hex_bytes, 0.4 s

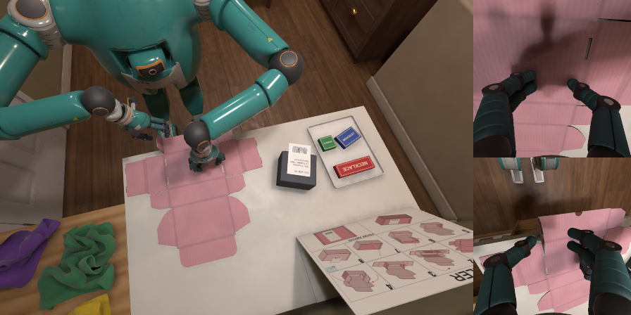R -280 666 340, 27 96 9, 94 -28 20, 48, tips 0 -34 146, 12 32 146, -12 32 146. L -104 731 251, 0 100 -1, 97 1 23, 48, tips 0 33 146, 12 -32 146, -12 -32 147. Base. Camera 751, 0 93 36, 100 0 0

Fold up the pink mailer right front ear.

7DD7D5810B007C37E09CC8008008008008008008008008008008008008008008009C7800800800800800800800800800800800800
